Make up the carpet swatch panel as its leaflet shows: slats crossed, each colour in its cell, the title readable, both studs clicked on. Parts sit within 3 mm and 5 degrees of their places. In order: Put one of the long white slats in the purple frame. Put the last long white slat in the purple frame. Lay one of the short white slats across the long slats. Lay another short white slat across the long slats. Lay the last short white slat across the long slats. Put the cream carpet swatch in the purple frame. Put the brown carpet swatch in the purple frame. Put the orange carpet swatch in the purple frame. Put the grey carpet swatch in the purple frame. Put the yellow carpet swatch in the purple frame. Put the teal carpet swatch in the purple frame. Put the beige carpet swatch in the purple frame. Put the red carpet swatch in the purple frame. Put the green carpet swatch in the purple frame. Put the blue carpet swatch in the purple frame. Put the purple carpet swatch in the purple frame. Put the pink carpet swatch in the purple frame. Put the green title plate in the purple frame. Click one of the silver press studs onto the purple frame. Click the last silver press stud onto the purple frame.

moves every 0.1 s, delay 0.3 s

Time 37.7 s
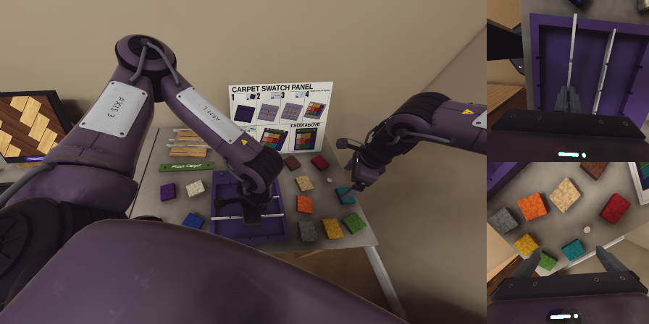C555 R586627316500600500541500591110e612528252 L502643292494600499493500600003e453540330 E522555

hold
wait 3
L498500500
hold
hold
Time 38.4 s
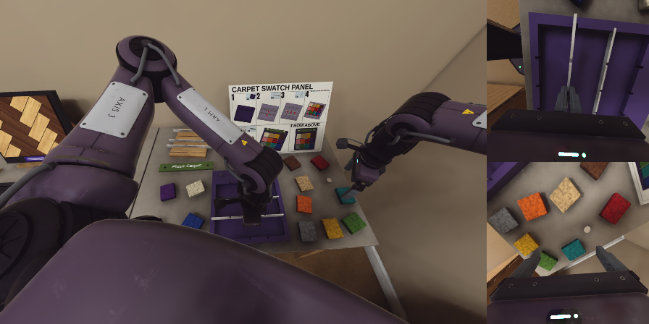C555 R586627316500600500541500591110e611528252 L501643292494600499493500600003e452540330 E522555

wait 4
L500500499
L500502500
L500502500501500500500
L500502500
